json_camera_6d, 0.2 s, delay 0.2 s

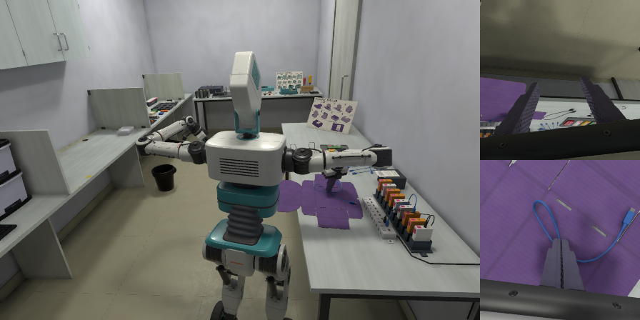R 507 167 1611, -3 75 66, 96 -17 23, 1. L -147 -55 1746, 60 65 47, -28 -38 88, 70. Base. Camera 860, -6 -91 -40
{"right": {"position": [0.507, 0.167, 1.611], "rotation": [-0.285, -0.639, 0.715, 0.958, -0.166, 0.234], "gripper": 0.001}, "left": {"position": [-0.147, -0.055, 1.746], "rotation": [-0.751, 0.659, 0.043, -0.279, -0.376, 0.884], "gripper": 0.070}, "base": [0.000, 0.000, 0.000]}

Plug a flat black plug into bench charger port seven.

{"right": {"position": [0.506, 0.171, 1.618], "rotation": [-0.284, -0.642, 0.712, 0.958, -0.167, 0.232], "gripper": 0.000}, "left": {"position": [-0.147, -0.056, 1.745], "rotation": [-0.751, 0.659, 0.044, -0.278, -0.376, 0.884], "gripper": 0.070}, "base": [0.000, 0.000, 0.000]}
